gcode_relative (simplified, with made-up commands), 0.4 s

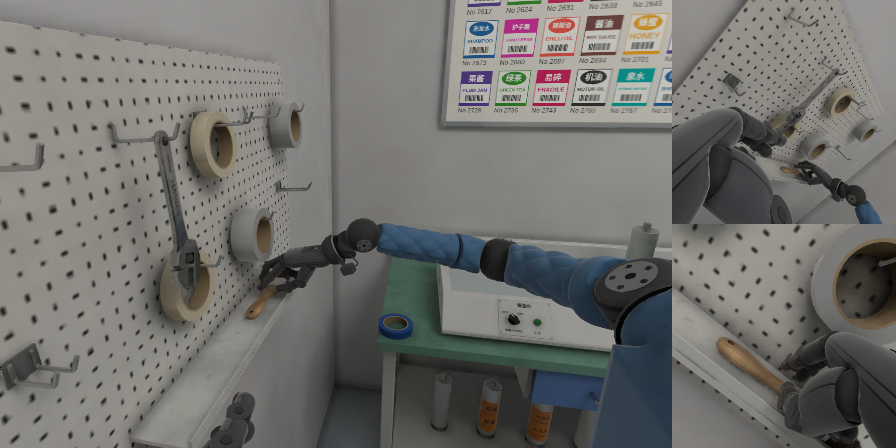R 619 -450 327, 37 1 -93, 93 6 37, 24, tips 23 65 110, 29 105 124, 6 106 125, -12 33 67. L 389 102 542, -18 -98 -13, -98 18 -3, 96, tips 17 13 122, 29 -106 123, 6 -107 125, -18 -107 121. Camera 334 275 762, 22 -92 -33, -97 -23 -1

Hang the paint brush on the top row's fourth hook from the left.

T1 G91 G1 X13.1 Y2.4 Z-6.6 A-1.8 B4.3 C0.0 S23.7
T2 G91 G1 X0.4 Y0.0 Z-0.1
